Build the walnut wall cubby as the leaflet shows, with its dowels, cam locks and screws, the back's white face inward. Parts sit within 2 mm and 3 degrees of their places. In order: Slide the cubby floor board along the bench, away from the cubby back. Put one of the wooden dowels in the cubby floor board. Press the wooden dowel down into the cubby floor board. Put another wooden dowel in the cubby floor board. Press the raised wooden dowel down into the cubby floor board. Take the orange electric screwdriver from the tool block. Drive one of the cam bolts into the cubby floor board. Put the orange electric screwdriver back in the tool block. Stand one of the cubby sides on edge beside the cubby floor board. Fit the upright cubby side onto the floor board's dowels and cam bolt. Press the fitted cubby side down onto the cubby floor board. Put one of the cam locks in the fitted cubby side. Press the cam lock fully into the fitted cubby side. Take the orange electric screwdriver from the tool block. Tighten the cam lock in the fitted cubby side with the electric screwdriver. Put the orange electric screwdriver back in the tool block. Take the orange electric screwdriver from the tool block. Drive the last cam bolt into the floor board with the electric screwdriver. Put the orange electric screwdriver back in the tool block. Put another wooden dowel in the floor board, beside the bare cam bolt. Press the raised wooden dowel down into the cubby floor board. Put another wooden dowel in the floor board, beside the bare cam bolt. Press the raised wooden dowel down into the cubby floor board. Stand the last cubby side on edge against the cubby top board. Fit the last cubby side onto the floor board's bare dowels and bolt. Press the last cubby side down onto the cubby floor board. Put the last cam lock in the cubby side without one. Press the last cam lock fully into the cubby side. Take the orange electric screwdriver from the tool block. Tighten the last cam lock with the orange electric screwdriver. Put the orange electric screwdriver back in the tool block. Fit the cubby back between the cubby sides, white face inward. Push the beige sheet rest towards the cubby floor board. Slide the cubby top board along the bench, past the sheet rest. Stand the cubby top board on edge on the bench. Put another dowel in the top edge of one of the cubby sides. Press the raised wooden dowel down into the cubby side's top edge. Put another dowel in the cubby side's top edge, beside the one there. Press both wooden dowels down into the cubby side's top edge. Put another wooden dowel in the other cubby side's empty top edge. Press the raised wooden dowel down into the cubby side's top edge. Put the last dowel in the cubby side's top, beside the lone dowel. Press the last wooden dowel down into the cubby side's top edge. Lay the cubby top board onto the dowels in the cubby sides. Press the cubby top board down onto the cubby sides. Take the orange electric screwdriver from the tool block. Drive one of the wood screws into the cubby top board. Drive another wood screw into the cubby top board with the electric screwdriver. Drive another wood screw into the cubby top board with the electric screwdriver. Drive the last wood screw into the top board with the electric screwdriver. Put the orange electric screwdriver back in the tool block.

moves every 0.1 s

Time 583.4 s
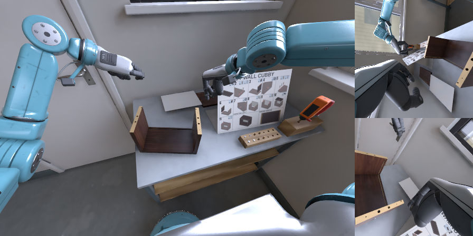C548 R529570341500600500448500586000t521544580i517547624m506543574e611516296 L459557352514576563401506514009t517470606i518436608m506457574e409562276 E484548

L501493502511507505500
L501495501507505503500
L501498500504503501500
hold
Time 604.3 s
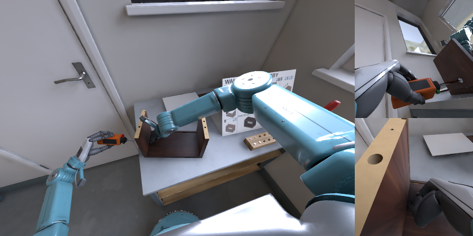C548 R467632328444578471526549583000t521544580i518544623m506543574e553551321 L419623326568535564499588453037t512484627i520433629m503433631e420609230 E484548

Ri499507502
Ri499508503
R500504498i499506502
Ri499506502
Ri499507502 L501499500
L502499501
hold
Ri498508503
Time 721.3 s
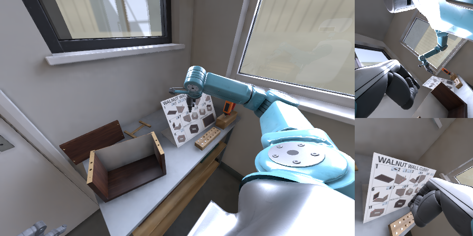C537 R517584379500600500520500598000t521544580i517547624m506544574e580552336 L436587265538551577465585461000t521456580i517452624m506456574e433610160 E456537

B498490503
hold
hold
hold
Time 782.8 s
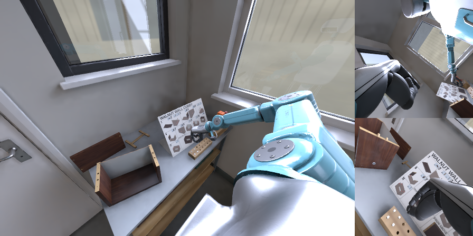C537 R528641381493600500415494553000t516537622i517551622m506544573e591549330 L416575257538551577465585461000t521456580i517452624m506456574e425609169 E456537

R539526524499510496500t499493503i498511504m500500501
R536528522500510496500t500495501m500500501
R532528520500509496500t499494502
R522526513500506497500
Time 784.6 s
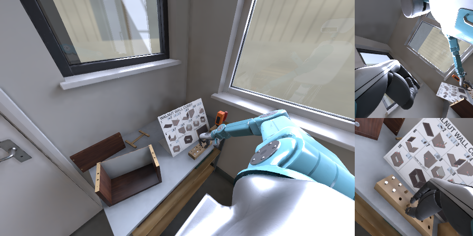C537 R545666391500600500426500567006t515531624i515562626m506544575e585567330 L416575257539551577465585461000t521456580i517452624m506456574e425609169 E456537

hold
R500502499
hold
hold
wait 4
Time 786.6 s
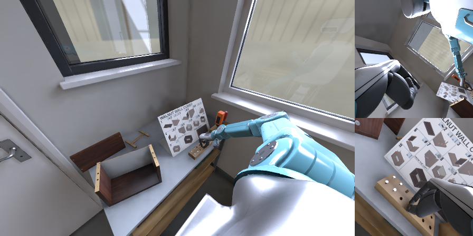C537 R545666391500600500426500567000t515538624i516555626m506544572e585568330 L416575257539551577465585461000t521456580i517452624m506456574e425609169 E456537

Rt501512496i502488496m500500497
Rt502512496m500500497
Rm500500497
hold
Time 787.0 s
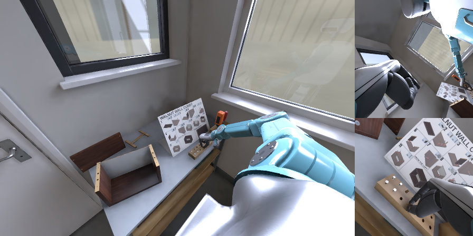C537 R545666391500600500426500567000t515538624i516555626m506544568e585568330 L416575257539551577465585461000t521456580i517452624m506456574e425609169 E456537

Rt501508498i501503500m500500498
hold
hold
Rt500505499i500498500
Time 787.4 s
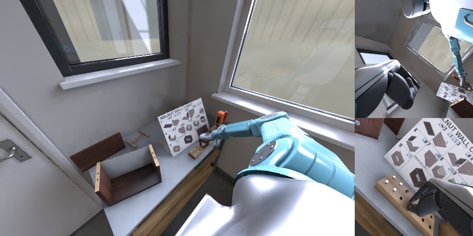C537 R545666391500600500426500567000t515541624i517560626m506544567e585568330 L416575257538551577465585461000t521456580i517452624m506456574e425609169 E456537

Ri501498500
hold
hold
hold
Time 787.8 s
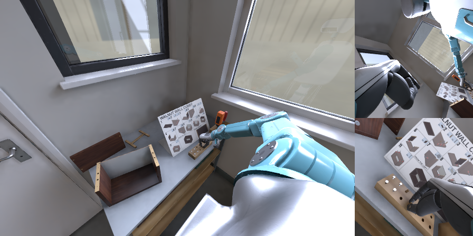C537 R545666391500600500426500567000t515540624i518560627m506544567e585568330 L416575257538551577465585461000t521456580i517452624m506456574e425609169 E456537

Ri500499500
Rt501506498i501500500
Rt501507498i501501500
hold
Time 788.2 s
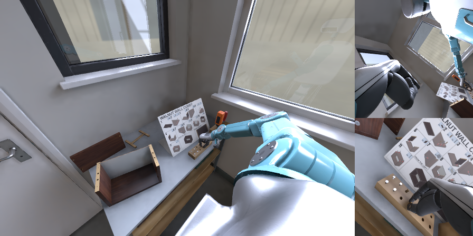C537 R545666391500600500426500567000t515542624i518561627m506544567e585568330 L416575257538551577465585461000t521456580i517452624m506456574e425609169 E456537

hold
R499495500i501500500
R499490500
R500486501
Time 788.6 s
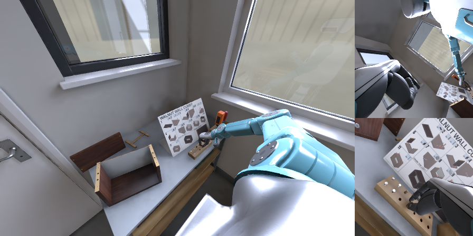C537 R545663391500600500426500567000t516544623i519563627m506544567e586566330 L416575257539551577465585461000t521456580i517452624m506456574e425609169 E456537

R501488500i501499499
R501492501t501504499
R500498500i501499500
hold
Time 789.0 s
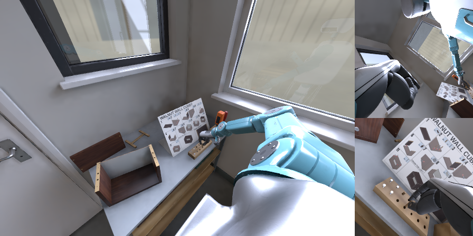C537 R545661391500600500426500567000t516546623i521565627m506544567e587563330 L416575257539551577465585461000t521456580i517452624m506456574e425609169 E456537

Rt501503499i501499500
hold
hold
hold
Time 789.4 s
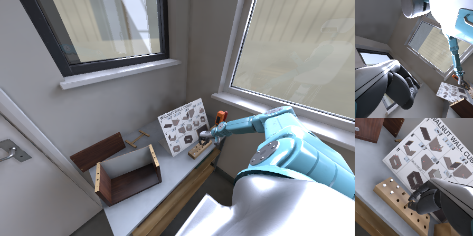C537 R545661391500600500426500567000t516546623i521566627m506544567e587563330 L416575257539551577465585461000t521456580i517452624m506456574e425609169 E456537

hold
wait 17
R500490500
R498479499
R489470493500498501500
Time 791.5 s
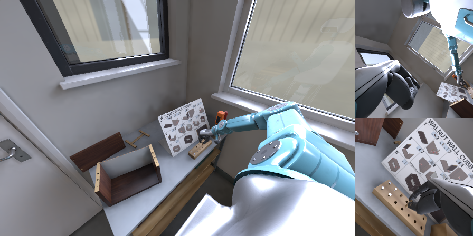C537 R545657391500600500426500567000t516546623i521566627m506544567e588559330 L416575257539551577465585461000t521456580i517452624m506456574e425609169 E456537

R478468485499496502500
R469469479499494502500
R463472476500493502500
R460473474500493502500
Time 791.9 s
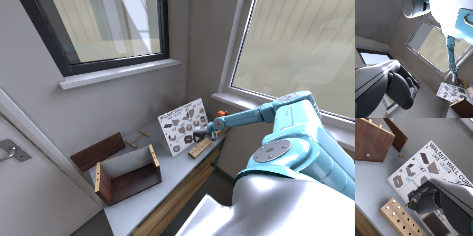C537 R531643381497600500420498560000t516546623i521566627m506544567e591550330 L416575257539551577465585461000t521456580i517452624m506456574e425609169 E456537

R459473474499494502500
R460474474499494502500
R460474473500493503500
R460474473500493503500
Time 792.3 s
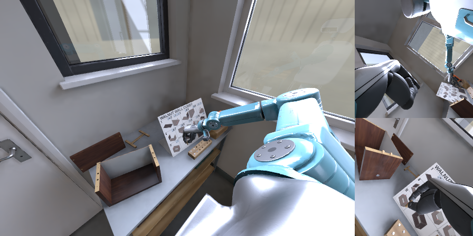C537 R516633372495600500415496553000t516546623i521566627m506544567e592547329 L416575257539551577465585461000t521456580i517452624m506456574e425609169 E456537

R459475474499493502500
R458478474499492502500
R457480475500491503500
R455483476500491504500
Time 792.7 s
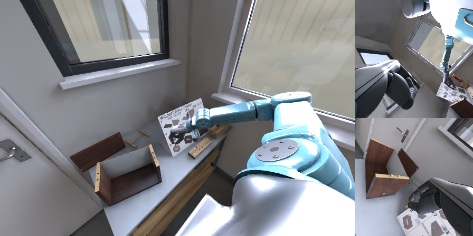C537 R499623361492600499410493543000t516547623i521566627m506544567e589550331 L416575257539551577465585461000t521456580i517452624m506456574e425609169 E456537

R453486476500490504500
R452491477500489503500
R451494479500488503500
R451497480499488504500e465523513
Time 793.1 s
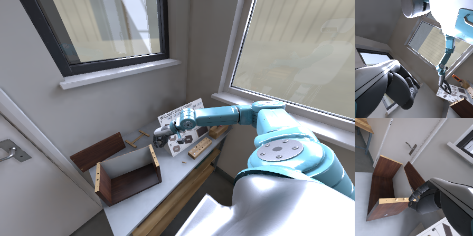C537 R476618350487599497404488526000t517548622i521564627m506544567e578560337 L416575257538551577465585461000t521456580i517452624m506456574e425609169 E456537

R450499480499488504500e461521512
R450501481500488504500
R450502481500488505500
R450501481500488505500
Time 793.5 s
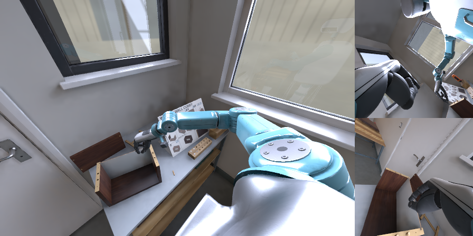C537 R455619341482598493402482509000t517548622i521564627m506544567e561569341 L416575257538551577465585461000t521456580i517452624m506456574e425609169 E456537

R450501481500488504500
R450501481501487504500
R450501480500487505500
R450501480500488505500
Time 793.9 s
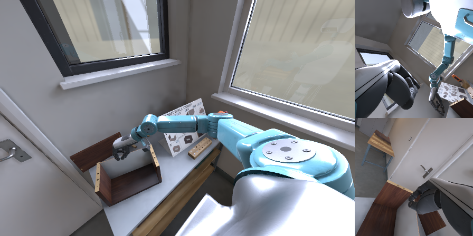C537 R433619333478597489403477491000t517548622i521564627m506544567e541575341 L416575257538551577465585461000t521456580i517452624m506456574e425609169 E456537

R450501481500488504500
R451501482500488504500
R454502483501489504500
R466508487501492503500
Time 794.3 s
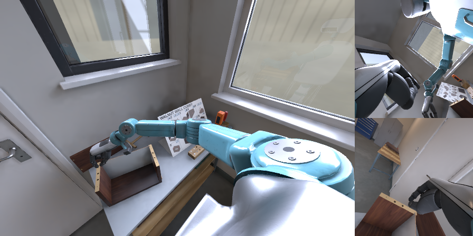C537 R415620326475596485407472476000t517548622i521564627m506544567e520578335 L416575257538551577465585461000t521456580i517452624m506456574e425609169 E456537

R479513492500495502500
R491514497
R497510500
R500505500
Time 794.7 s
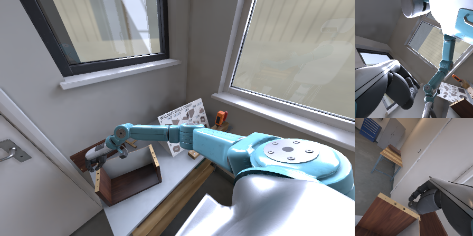C537 R409625323474595484409471472000t517548622i521564627m506544567e513581331 L416575257538551577465585461000t521456580i517452624m506456574e425609169 E456537

hold
hold
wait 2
Rt500498500i500502500
Rt499486504i499512502m500500501
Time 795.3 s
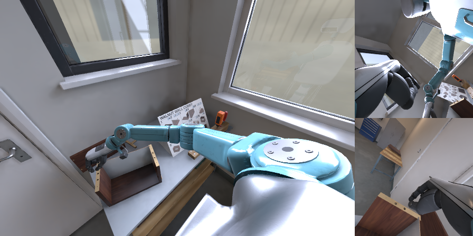C537 R410625323474595484409471472000t517547622i521565627m506544567e514581331 L416575257539551577465585461000t521456580i517452624m506456574e425609169 E456537

Rt499469506i497525501m500499504
Rt499456503i496531498m500500506
Rt500461499i495527495m500500506
Rt500470496i497518495
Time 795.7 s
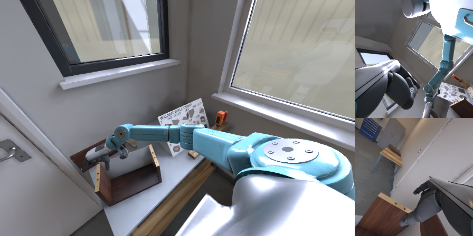C537 R410625323474595484409471472055t516502626i516600625m506544573e514581331 L416575257539551577465585461000t521456580i517452624m506456574e425609169 E456537

Rt500481496i498509497
hold
hold
R500490500t500508501i500489502e501492505
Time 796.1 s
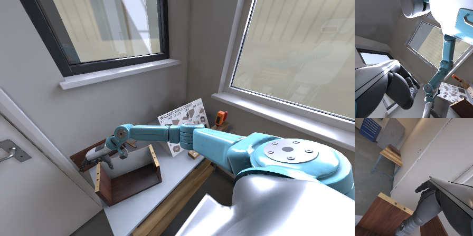C537 R410625323474595484409471472071t516488623i515606623m506544574e514581331 L416575257539551577465585461000t521456580i517452624m506456574e425609169 E456537

R502479501t500514501i500483500
R512472504499504500500t500514499i500484496
R526474508496508500500t500511493i500487488
R540482512494512500500t500511486i501488484
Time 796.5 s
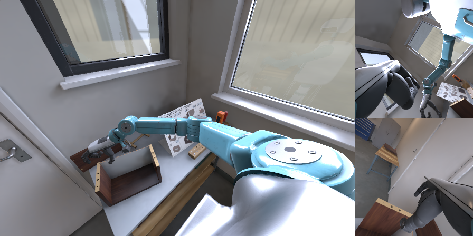C537 R417614326473595483407470481041t516507620i516582616m506544574e521576337 L416575257539551577465585461000t521456580i517452624m506456574e425609169 E456537

R549493515492514499500t500511485i500493490
R553499516491515499500t499505491i500497494
R553499516491516499500t499502497i499502500
R553499515491516499500t500507499i501494499m500500499
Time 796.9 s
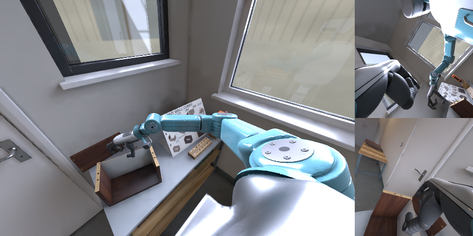C537 R439613332470593479405470506031t515515609i516578609m506544574e545575341 L416575257539551577465585461000t521456580i517452624m506456574e425609169 E456537

R553499515491516499500t500502498i500499499m500500501
R554499515492516499500t501506499i501495498m500500499
R554499516492516499500t501499498i500502499m500500501
R553499516491515499500i500502500
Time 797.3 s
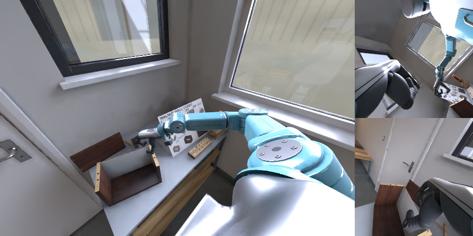C537 R461613339465590476409473532025t516519607i516575607m506544574e569568338 L416575257539551577465585461000t521456580i517452624m506456574e425609169 E456537

R552500515491515499500t500498499
R550504514491516499500
R546511513491517499500
R537521512492517499500
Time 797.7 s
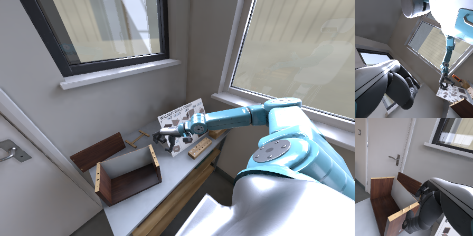C537 R481615345460587473419480556028t516518606i516577607m506544575e586556333 L416575257539551577465585461000t521456580i517452624m506456574e425609169 E456537

R528531508492517499500
R516542504491516499500
R507549502491515499500
R502553501492515499500e494543491
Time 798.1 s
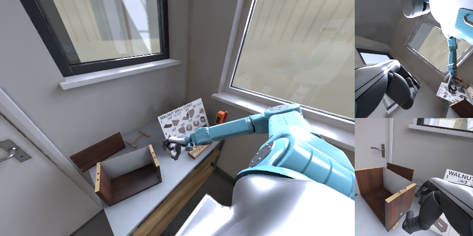C537 R487633347455585472434489574028t516518606i516577607m506544575e588560330 L416575257539551577465585461000t521456580i517452624m506456574e425609169 E456537

R500555500493515499500e493548486
R498555499494515499500e491551481
R497553499494514499500
R496546498495511499500
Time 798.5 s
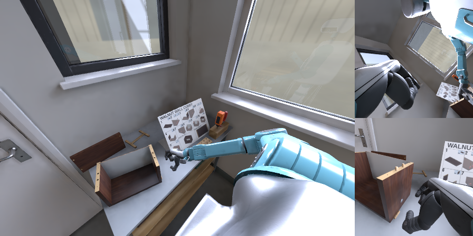C537 R486656346450582473450498587028t516518606i516577607m506544575e585580323 L416575257538551577465585461000t521456580i517452624m506456574e425609169 E456537

R493537497497508500500
R490530495498505500500
R488525494
R488520495
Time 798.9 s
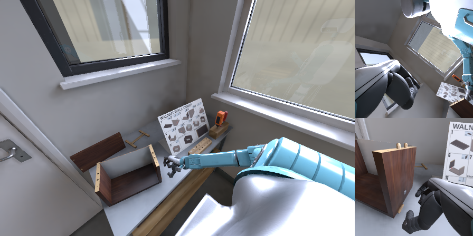C537 R482668344449582474455500589028t516518606i516577607m506544575e579593316 L416575257538551577465585461000t521456580i517452624m506456574e425609169 E456537

R490517495
R494510497
R497504499
R499500500
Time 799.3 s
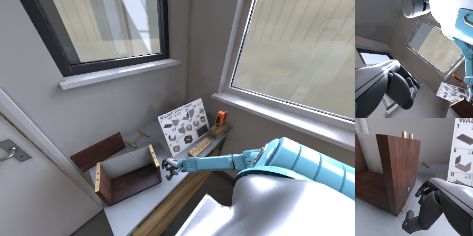C537 R480672343449582474455500589028t516518606i516577607m506544575e575597314 L416575257538551577465585461000t521456580i517452624m506456574e425609169 E456537

hold
hold
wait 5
R497504498
R493509497
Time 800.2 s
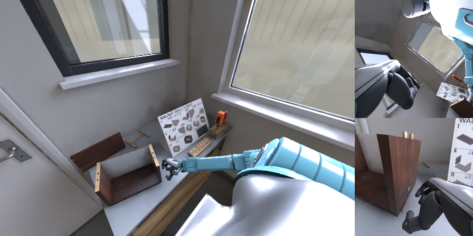C537 R480672343449582474455500589028t516518606i516577607m506544575e575597314 L416575257539551577465585461000t521456580i517452624m506456574e425609169 E456537

R490512496
R491512496
R493509496
R495506497
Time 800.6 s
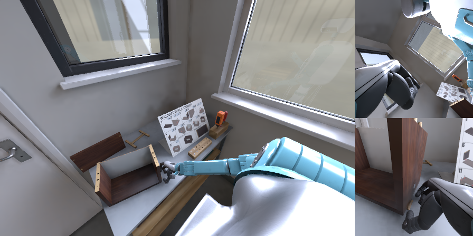C537 R476677341449582474455500589028t516518606i516577607m506544575e571601312 L416575257539551577465585461000t521456580i517452624m506456574e425609169 E456537

R496505499
R497505499
R498503499
hold
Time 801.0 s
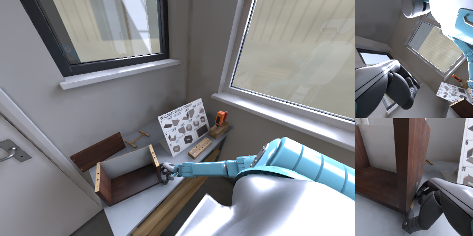C537 R475679341449582474455500589028t516518606i516576607m506544575e569603311 L416575257538551577465585461000t521456580i517452624m506456574e425609169 E456537

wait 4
R500501500t500499500
R500502500
Ri499500501
hold
hold
Rt501505500i501495500
hold
Ri501495500
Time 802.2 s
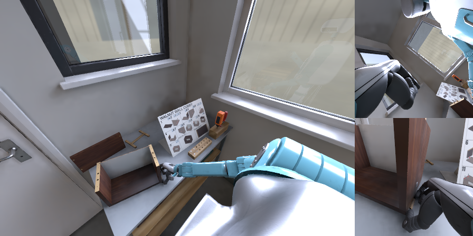C537 R475679341449582474455500589023t517520606i517572607m506544575e569603311 L416575257538551577465585461000t521456580i517452624m506456574e425609169 E456537

Ri500495500
Rt500503500i500495500
Ri500495500
Rt500503500i501495500
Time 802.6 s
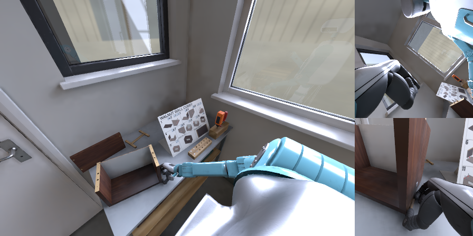C537 R475679341449582474455500589018t517522606i517567607m506544575e569602311 L416575257538551577465585461000t521456580i517452624m506456574e425609169 E456537

Rt500504500i501495500
R499501500t500505500i500495500
Rt499500500i500499500
Rt500502499i500498498m500500498
Rt500503499i501497498m500500497
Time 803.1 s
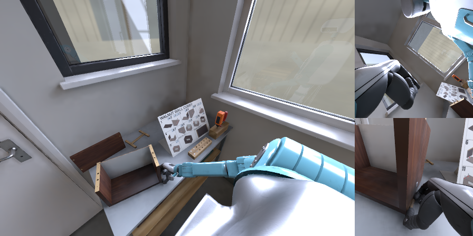C537 R475679341449582474455500589016t517523606i518564608m506544574e569603311 L416575257538551577465585461000t521456580i517452624m506456574e425609169 E456537

Ri501496499m500500497
Rm500500497
Rm500500497
hold
Rm500500497
hold
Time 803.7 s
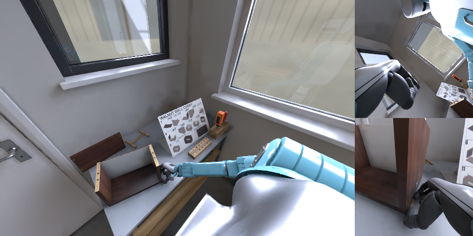C537 R475679341449582474455500589015t517525607i518565608m506544568e569602311 L416575257538551577465585461000t521456580i517452624m506456574e425609169 E456537

Rm500500497
hold
Rm500501498
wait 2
R501501502
R505500503
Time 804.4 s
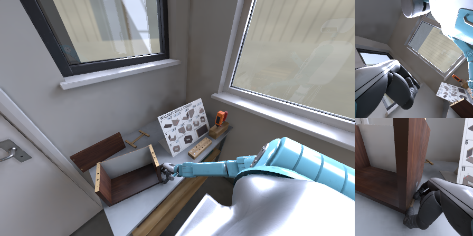C537 R475679341449582474455500589015t518525607i518565608m506545565e569602311 L416575257538551577465585461000t521456580i517452624m506456574e425609169 E456537

R508500504
R509499504500502500500i500496498
R508499506500504500500t499501499i500497499m500499501
R507500506500505500500m500499502
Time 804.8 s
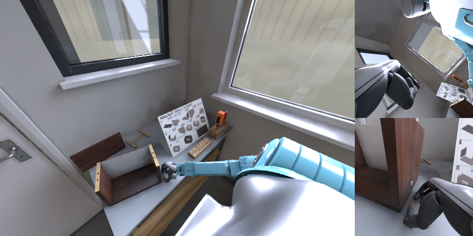C537 R478678342448582475457500590015t518525607i518565608m506545565e571602310 L416575257539551577465585461000t521456580i517452624m506456574e425609169 E456537

R506500507500506500500
R507500507500507500500m500500502
R507500508500507500500
R507501507500507500500
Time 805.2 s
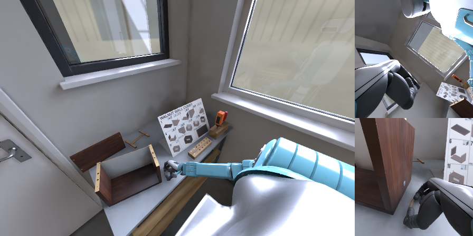C537 R481678346446582480466500594015t517525607i517565608m506544568e573603307 L416575257539551577465585461000t521456580i517452624m506456574e425609169 E456537

R506500507501507500500
R506500507500507500500
R507500507500507500500
R507501507500507500500e501503494
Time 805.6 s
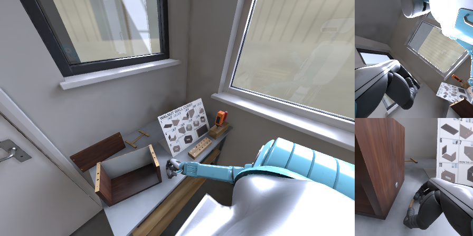C537 R484678349444582486476500597015t517525607i518565608m506544568e573605302 L416575257539551577465585461000t521456580i517452624m506456574e425609169 E456537

R506500507500507500500
R507500508500507499500
R506500507500506500500t500502499i500496498
R505500506500506500500
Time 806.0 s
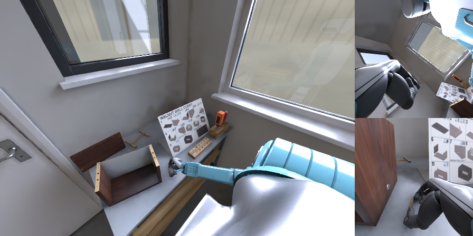C537 R486678352444582491485500599014t517525607i517565608m506544568e574606300 L416575257539551577465585461000t521456580i517452624m506456574e425609169 E456537

R503500503
hold
hold
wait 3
Rt500501499i500498499
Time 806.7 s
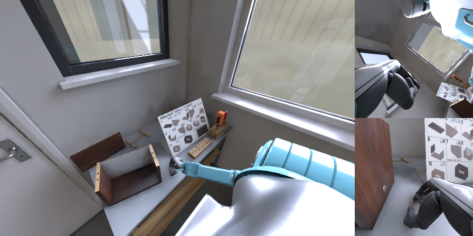C537 R487678353443582493489500599014t517525607i517565608m506544568e573607299 L416575257539551577465585461000t521456580i517452624m506456574e425609169 E456537

Rt500499500i500499500
Ri500501500
Rt500498500i500502500
Rt499496500i499506500m500500501
